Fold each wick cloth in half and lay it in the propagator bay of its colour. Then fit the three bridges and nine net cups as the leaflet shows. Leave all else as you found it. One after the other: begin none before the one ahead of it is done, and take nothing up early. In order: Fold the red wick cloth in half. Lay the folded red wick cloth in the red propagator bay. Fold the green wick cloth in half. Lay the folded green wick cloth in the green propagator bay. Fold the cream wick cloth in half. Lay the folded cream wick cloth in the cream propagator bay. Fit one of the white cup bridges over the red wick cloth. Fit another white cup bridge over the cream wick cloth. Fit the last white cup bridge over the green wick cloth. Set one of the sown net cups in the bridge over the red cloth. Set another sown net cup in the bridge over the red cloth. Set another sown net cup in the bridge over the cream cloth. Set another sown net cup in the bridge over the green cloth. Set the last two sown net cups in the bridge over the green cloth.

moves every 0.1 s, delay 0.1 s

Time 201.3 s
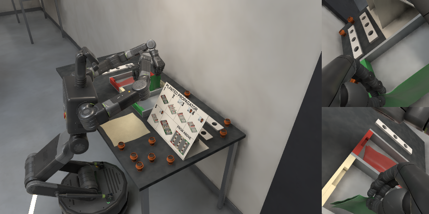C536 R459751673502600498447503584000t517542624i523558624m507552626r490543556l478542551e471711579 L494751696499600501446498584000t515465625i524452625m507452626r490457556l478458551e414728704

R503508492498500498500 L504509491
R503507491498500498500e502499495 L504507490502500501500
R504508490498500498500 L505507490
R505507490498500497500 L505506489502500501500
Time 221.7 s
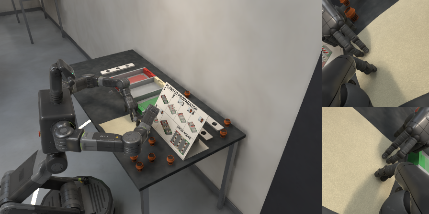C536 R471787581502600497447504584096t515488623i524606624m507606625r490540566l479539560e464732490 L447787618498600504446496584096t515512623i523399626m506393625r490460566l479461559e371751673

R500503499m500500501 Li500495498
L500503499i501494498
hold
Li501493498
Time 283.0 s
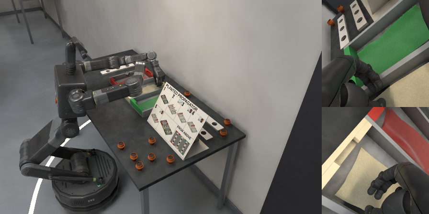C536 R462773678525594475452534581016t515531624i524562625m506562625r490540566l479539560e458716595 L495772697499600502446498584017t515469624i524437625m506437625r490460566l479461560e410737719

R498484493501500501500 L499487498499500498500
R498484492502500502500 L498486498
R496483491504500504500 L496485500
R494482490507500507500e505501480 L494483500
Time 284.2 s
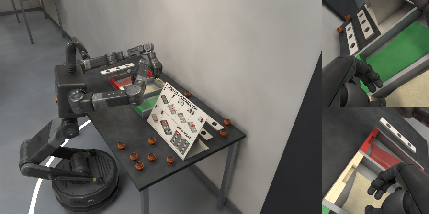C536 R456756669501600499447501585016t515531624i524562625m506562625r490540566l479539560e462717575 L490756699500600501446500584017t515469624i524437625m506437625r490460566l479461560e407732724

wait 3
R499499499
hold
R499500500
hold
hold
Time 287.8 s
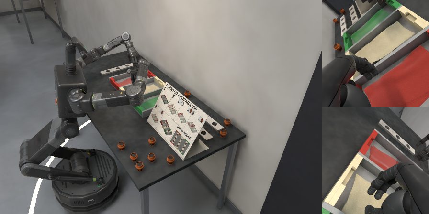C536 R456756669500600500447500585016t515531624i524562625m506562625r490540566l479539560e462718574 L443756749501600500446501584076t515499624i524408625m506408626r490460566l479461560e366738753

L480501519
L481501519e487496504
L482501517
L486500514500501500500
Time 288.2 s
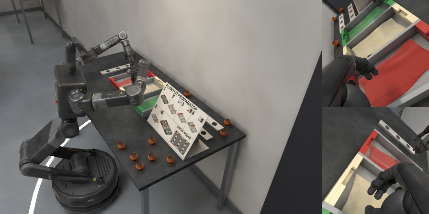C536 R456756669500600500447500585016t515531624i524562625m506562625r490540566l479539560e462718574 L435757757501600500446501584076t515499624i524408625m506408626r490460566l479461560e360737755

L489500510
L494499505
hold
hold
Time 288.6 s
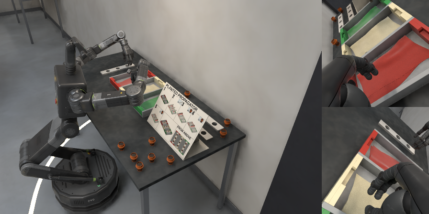C536 R456756669500600500447500585016t515531624i524562625m506562625r490540566l479539560e462718574 L432757761501600499447501585076t515499624i524408625m506408626r490460566l479461560e357737755

hold
Li500499500m500501500
Lt500503500i498495500m499513497
Lt500508500i495491500m499535482
Lt500511499i493489499m499543463
Lt500510498i493491498m501534454
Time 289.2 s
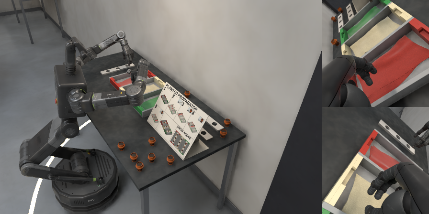C536 R456756669500600500447500585016t515531624i524562625m506562625r490540566l479539560e462718574 L432757761500600500447501585072t515504624i521401625m505432616r490460566l479461560e357737755

Lt500506499
hold
Lm500501495
Lm500500498
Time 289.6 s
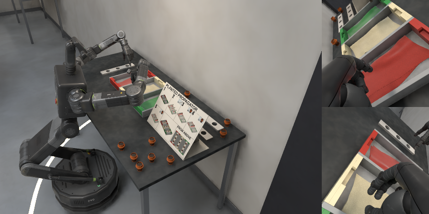C536 R456756669500600500447500585016t515531624i524562625m506562625r490540566l479539560e462718574 L432757761500600500447501585072t515512623i515394623m506457575r490460566l479461560e357737755

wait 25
L501499498500497500500
L502500497500493500500
L503501496500489500500
L504501495501486501500
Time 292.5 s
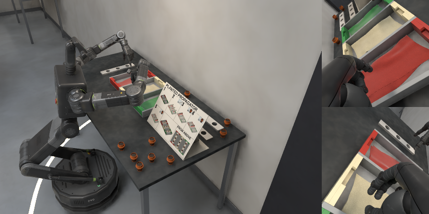C536 R456756669500600500447500585016t515531624i524562625m506562625r490540566l479539560e462718574 L432757760500600499443501582072t515512623i515394623m506457574r490460566l479461560e356737755

L505502495501484501500
L506503494500483500500
L505503494500482500500
L505502494500482500500
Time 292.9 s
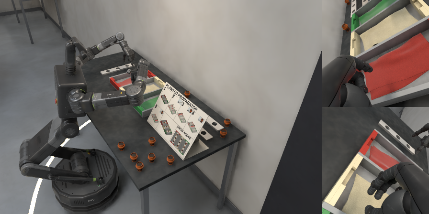C536 R456756669500600500447500585016t515531624i524562625m506562625r490540566l479539560e462718574 L435759759499600500428499569072t515512623i515394623m506457574r490460566l479461560e352738756

L506502494500482500500
L506503494500482500500
L506503494501482500500
L506502495501482500500
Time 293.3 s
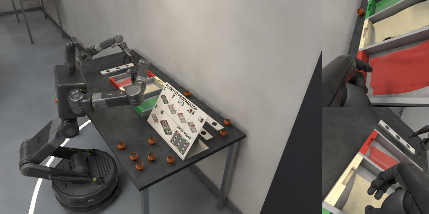C536 R456756669500600500447500585016t515531624i524562625m506562625r490540566l479539560e462718574 L437760757499600500413499549072t515512623i515394623m506457574r490460566l479461560e348738756

L506502495500482500500e494497501
L506503494500482501500
L506502494501482501500
L506502494501482500500
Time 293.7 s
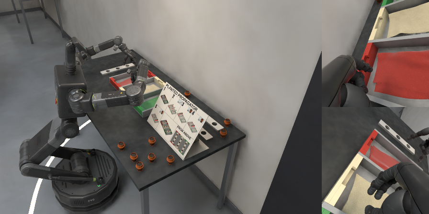C536 R456756669500600500447500585016t515531624i524562625m506562625r490540566l479539560e462718574 L440762755498600500403498526072t515512623i515394623m506457574r490460566l479461560e345738757

L506502495500482500500
L505503495500482500500
L506502494500482500500
L506503494501482501500
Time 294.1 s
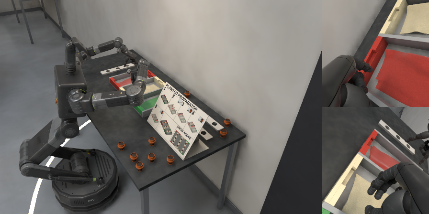C536 R456756669500600500447500585016t515531624i524562625m506562625r490540566l479539560e462718574 L442763754497600499400497502072t515512623i515394623m506457574r490460566l479461560e345738757

L506503494501482501500
L507503494501482500500
L508504495500483500500
L508506495500483501500
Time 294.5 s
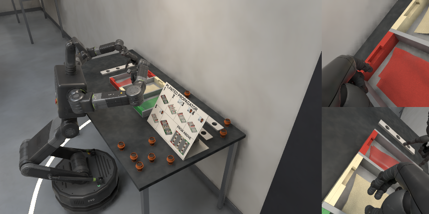C536 R456756669500600500447500585016t515531624i524562625m506562625r490540566l479539560e462718574 L445765752497600499403497477072t515512623i515394623m506457574r490460566l479461560e348739756

L509507495500482501500
L510507496500482501500
L511508496500482500500
L510508496500482500500
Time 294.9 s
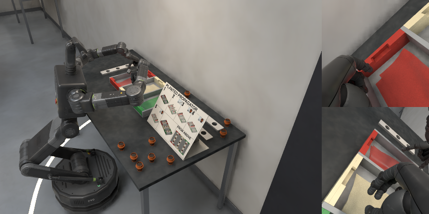C536 R456756669500600500447500585016t515531624i524562625m506562625r490540566l479539560e462718574 L448768750496600498411495454072t515512623i515394623m506457574r490460566l479461560e354740755

L509509496500482501500e519502495
L508508497500483501500
L507508498500488500500
L504509498501494500500
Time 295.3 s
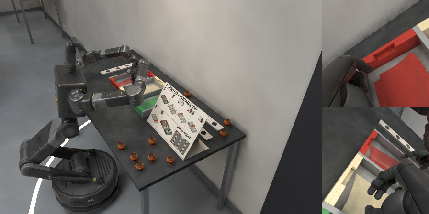C536 R456755669500600500447500585016t515531624i524562625m506562625r490540566l479539560e462718574 L452772749496600496425494434072t515512623i515394623m506457574r490460566l479461560e361742754

L502509498
L501508499
L500508499500500500500
L499509499
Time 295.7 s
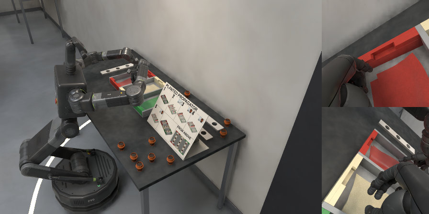C536 R456756669500600500447500585016t515531624i524562625m506562625r490540566l479539560e462718574 L454776749496600497429495430072t515512623i515394623m506457574r490460566l479461560e363743753

L499508499
L499507499
L500505499
L499504498
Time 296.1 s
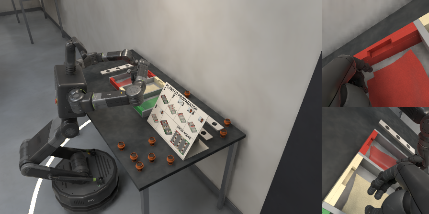C536 R456756669500600500447500585016t515531624i524562625m506562625r490540566l479539560e462718574 L454780749496600497429495430072t515512623i515394623m506457574r490460566l479461560e362745753

hold
hold
hold
hold
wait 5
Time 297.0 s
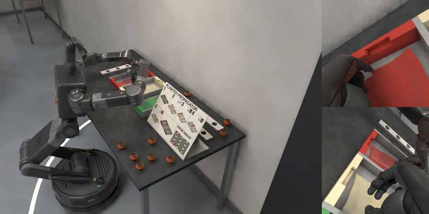C536 R456756669500600500447500585016t515531624i524562625m506562625r490540566l479539560e462718574 L454781749496600497429495430072t515512623i515394623m506457574r490460566l479461560e362745753

hold
hold
hold
hold
hold
L500499499
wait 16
L499499499
L499500500
L499502500
L499503500
L499503500
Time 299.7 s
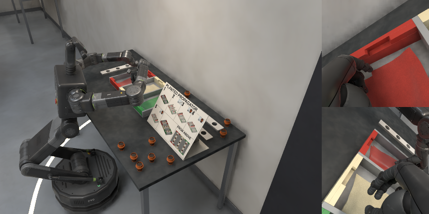C536 R456756669500600500447500585016t515531624i524562625m506562625r490540566l479539560e462718574 L454782749496600497429495430072t515512623i515394623m506457574r490460566l479461560e362746753

L499502500500500499500
L500502500
L500501499
hold
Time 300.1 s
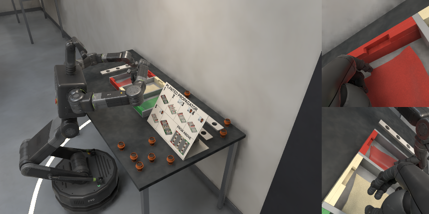C536 R456756669500600500447500585016t515531624i524562625m506562625r490540566l479539560e462718574 L454783750497600496429495430072t515512623i515394623m506457574r490460566l479461560e361746753

L499499499
L499499499
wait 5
L499500499
L499501499
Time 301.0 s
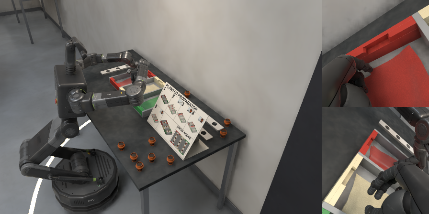C536 R456756669500600500447500585016t515531624i524562625m506562625r490540566l479539560e462718574 L454784750497600496429495430072t515512623i515394623m506457574r490460566l479461560e361746753

L499502499
L500501498
hold
L500500499
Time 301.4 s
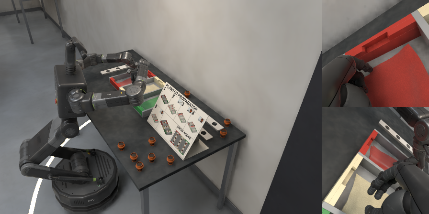C536 R456756669500600500447500585016t515531624i524562625m506562625r490540566l479539560e462718574 L454785750497600497429495430072t515512623i515394623m506457574r490460566l479461560e361747753

L499500499
L499500499
hold
hold
Li501501501
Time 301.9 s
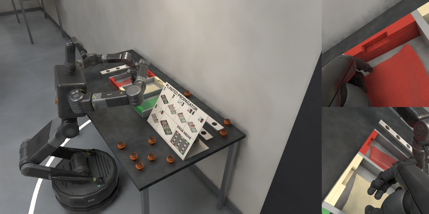C536 R456756669500600500447500585016t515531624i524562625m506562625r490540566l479539560e462718574 L454785750497600497429495430072t515512623i515394623m506457574r490460566l479461560e361747753

hold
hold
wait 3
L499499499
L498500500
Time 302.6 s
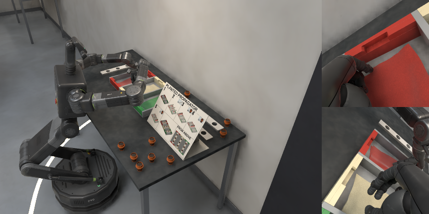C536 R456756669500600500447500585016t515531624i524562625m506562625r490540566l479539560e462718574 L454785750497600497429496430071t515512623i516395624m506457574r490460566l479461560e361747753

L497499501
L497499501
L497500501i499500500
L497500501
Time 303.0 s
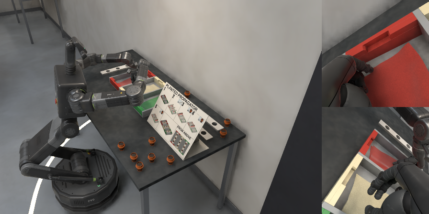C536 R456756669500600500447500585016t515531624i524562625m506562625r490540566l479539560e462718574 L453785750497600497429496430071t515512623i516395624m506457574r490460566l479461560e360747753

L497499501i499499499
L497499502
L497499502
L497500501
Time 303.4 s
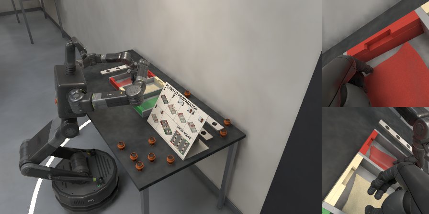C536 R456756669500600500447500585016t515531624i524562625m506562625r490540566l479539560e462718574 L452785751497600497429496430070t515512623i515397624m506457574r490460566l479461560e359747753

L497500501
L497500501i499496499
L497500502
L497499501i499496498
